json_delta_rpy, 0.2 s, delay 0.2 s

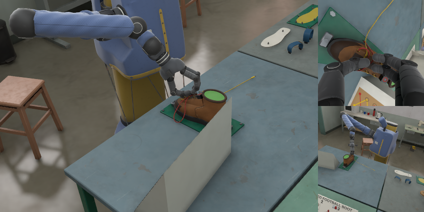R 708 -129 906, 45 41 -79, 48 64 60, 4, tips 0 -14 158, 15 12 160, -15 12 160. Base. Camera 1942 -880 1911, -73 35 -59, 49 87 -9

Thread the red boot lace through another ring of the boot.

{"arm": {"position": {"x": 2.0, "y": 1.7, "z": -1.9}}}
